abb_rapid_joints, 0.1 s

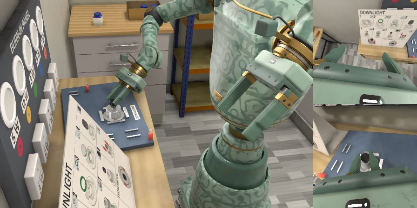R joints 61 46 -87 119 20 -62 -91, 513 -105 88, 76 35 -55, 42 -91 1, 25. L joints 6 78 48 128 126 -126 -124, 389 454 402, 67 7 -74, -17 -95 -25, 110. Torso joints 335. Base. Camera 658 810 722, -26 -77 -58, -95 30 3
T_ROB_R: MoveAbsJ [61.2,45.8,-87.3,119.3,19.8,-62.0,-90.9], vmax, fine, tool0;
T_ROB_R: g_MoveTo 25.0;
T_ROB_L: MoveAbsJ [6.4,77.5,47.6,128.3,126.0,-126.0,-124.2], vmax, fine, tool0;
T_ROB_L: g_MoveTo 110.0;
Set_torso [335.4];
Set_base [0.0,0.0,0.0];

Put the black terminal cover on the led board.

T_ROB_R: MoveAbsJ [61.0,45.7,-87.4,118.9,19.4,-61.7,-90.9], vmax, fine, tool0;
T_ROB_R: g_MoveTo 21.8;
Set_base [0.0,-0.1,0.0];
